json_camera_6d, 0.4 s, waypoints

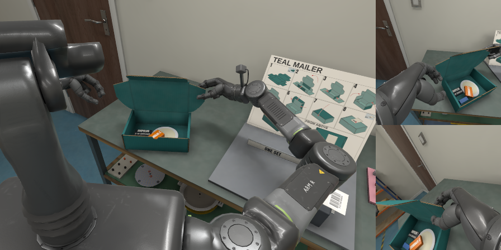R 46 -121 854, -91 31 28, 0 -67 74, 29, tips 15 25 124, 24 69 125, 7 68 125, -10 40 65, -21 39 59. L -314 -98 779, 63 61 48, -15 70 -70, 27, tips 15 -25 124, 24 -67 125, 6 -67 125, -10 -40 65, -21 -39 59. Base. Camera 1441, 3 -76 -65
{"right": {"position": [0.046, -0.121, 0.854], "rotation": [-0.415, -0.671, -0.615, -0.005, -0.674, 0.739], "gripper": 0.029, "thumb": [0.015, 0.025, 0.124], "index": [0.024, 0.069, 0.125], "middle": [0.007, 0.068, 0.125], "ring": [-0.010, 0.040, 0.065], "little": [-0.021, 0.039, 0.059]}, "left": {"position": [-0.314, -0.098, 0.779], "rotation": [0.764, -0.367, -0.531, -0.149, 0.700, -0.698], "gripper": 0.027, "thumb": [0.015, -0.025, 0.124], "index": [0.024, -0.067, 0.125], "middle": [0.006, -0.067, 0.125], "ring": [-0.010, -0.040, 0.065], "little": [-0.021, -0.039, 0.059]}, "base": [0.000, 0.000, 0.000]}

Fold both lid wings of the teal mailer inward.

{"right": {"position": [0.048, -0.121, 0.852], "rotation": [-0.565, -0.682, -0.465, 0.141, -0.634, 0.760], "gripper": 0.029, "thumb": [0.015, 0.025, 0.124], "index": [0.024, 0.069, 0.125], "middle": [0.007, 0.068, 0.125], "ring": [-0.010, 0.040, 0.065], "little": [-0.021, 0.039, 0.059]}, "left": {"position": [-0.325, -0.166, 0.821], "rotation": [0.665, -0.604, -0.439, 0.083, 0.645, -0.760], "gripper": 0.029, "thumb": [0.015, -0.025, 0.125], "index": [0.024, -0.069, 0.125], "middle": [0.006, -0.069, 0.125], "ring": [-0.010, -0.040, 0.066], "little": [-0.021, -0.039, 0.059]}, "base": [0.000, 0.000, 0.000]}
